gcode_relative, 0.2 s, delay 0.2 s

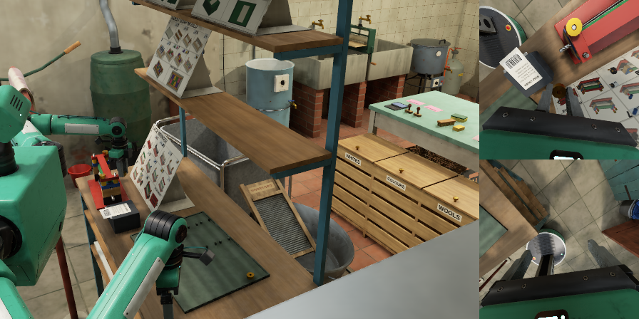R 506 -278 1186, 0 0 -100, 0 -100 0, 110. L 217 648 1055, 0 -1 -100, 34 94 -1, 26. Base. Camera 621 -1097 1957, 5 90 -44, 100 -5 0

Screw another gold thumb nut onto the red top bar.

T2 G91 G1 X-22.3 Y21.6 Z-1.8 A0.3 B-0.3 C5.1 S1.0
